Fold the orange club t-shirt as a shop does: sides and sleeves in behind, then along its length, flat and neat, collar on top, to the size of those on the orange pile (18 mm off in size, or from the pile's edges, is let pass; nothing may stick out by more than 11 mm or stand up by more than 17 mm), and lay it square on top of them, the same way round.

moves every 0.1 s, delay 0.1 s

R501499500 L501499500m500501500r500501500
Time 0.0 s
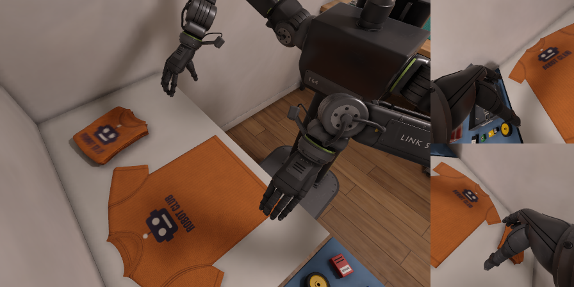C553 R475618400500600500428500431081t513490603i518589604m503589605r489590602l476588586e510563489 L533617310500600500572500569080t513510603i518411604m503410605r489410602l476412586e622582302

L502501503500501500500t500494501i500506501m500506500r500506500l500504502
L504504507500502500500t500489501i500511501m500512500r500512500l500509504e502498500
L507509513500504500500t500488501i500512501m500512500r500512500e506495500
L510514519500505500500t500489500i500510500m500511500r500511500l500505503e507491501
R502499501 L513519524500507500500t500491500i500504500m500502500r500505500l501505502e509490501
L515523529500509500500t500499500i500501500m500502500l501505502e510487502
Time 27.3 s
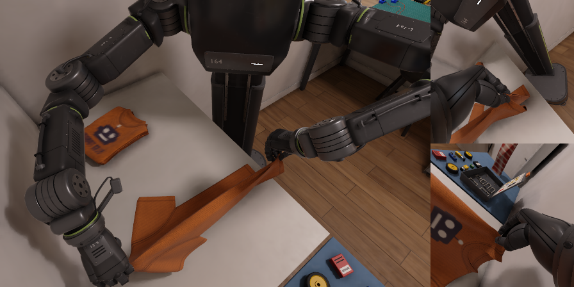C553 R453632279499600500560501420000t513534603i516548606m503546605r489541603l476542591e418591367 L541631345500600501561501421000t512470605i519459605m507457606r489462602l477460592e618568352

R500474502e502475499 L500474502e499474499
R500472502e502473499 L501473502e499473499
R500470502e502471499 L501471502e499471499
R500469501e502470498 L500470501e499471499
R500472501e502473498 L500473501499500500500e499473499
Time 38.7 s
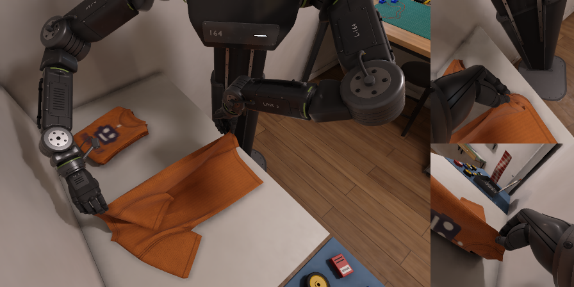C553 R424654319517596477558472424000t513535603i514549606m503546605r489540603l477541591e397587413 L512654386517596479558473423000t511470605i519459605m507457607r489462602l477460592e571573337

R488518517 L489518517e498541516
R490516515 L490516515e499537516
R492513512 L492513513e500531515
R494509509 L495510510e501524512
R497505506
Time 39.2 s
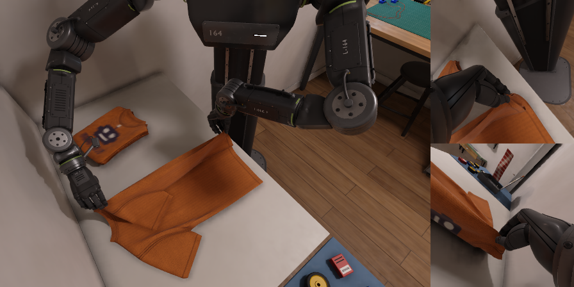C553 R419661325517596477558472424000t513535603i514549606m503546605r489540603l477541591e398590416 L507660392517596479558473423000t511470605i519459605m507457607r489462602l477460592e570589342

L500503503
hold
hold
hold
L501499501499500500500
hold
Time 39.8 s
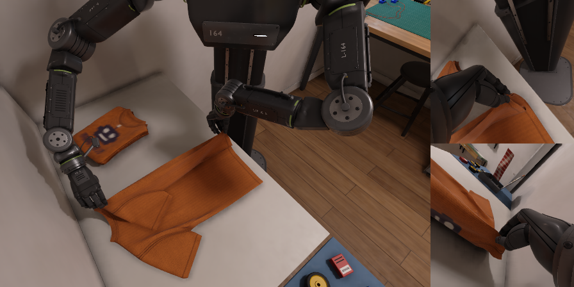C553 R418662326517596478558472423000t513535603i514549606m503546605r489540603l477541591e398591417 L506662393517596479558473423000t511470605i519459605m507457607r489462602l477460592e570592344

R502499500
L501500501
R502499500
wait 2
R500500502 L500501503
R499502503 L499503504
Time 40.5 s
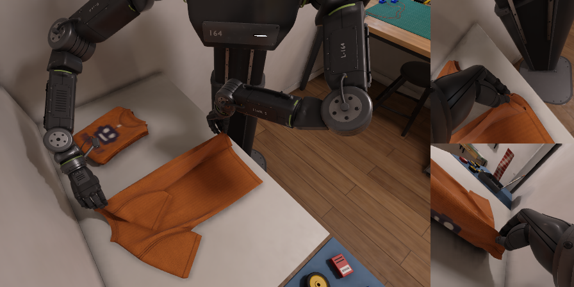C553 R419662326517596478558472423000t513535603i514549606m503546605r489540603l477541591e398591417 L506662393517596478558472423000t511470605i519459605m507457607r489462602l477460592e570592344

R497505506500500499500 L497505506e496508505
R495507508499500499500 L496507508499500500500e496513508
R494509510 L494509510499500499500e496519512
R493511511498500499500 L494511511498500499500e493519513
R492511512 L493512513498500499500e490517512
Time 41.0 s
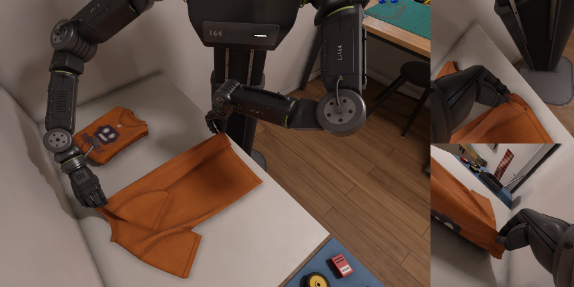C553 R417664328518596477558471424000t513535603i514549606m503546605r489540603l477541591e399592418 L505664395517596477558471424000t511470605i519459605m507457607r489462602l477460592e569596347

R492512512498500499500 L493513513498500499500
R492512512 L492513513498500499500
R492512512498500499500 L492513513498500499500
R491512512498501498500 L492512512498500499500
R492513512 L493512512498500499500
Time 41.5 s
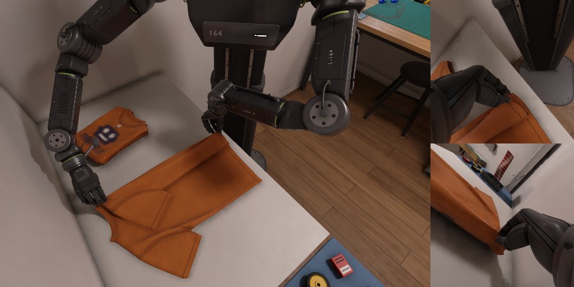C553 R414669332519595475557468424000t513535603i514549606m503546605r489540603l477541591e401595421 L502669400519595475557469424000t511470605i519459605m507457607r489462602l477460592e564602351

R492513512498500499500 L493512512498500499500
R492513512 L493513513
R492513512499500500500 L493513513
R493512511 L493513512e493514515
R494512511 L493512511e496515516
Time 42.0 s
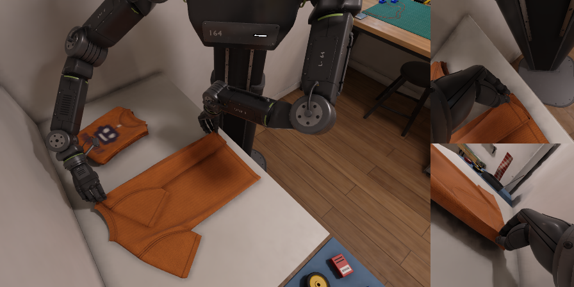C553 R410675337521594473557466425000t513535603i514549606m503546605r489540603l477541591e403599423 L498674404521594473557466425000t511470605i519459605m507457607r489462602l477460592e559606355

R495511510 L494511509e498515516
R496508508 L496509507e498511513
R497506506 L498507506
R498503503 L499504504
hold
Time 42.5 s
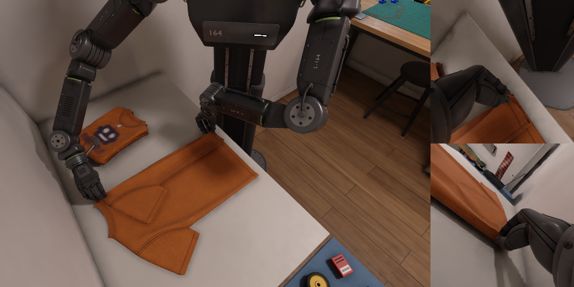C553 R408679340521594473557466425000t513535603i514549606m503546605r489540603l477541591e405602423 L496679407521594473557466425000t511470605i519459605m507457607r489462602l477460592e558611361

hold
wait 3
L502500500
hold
hold
hold
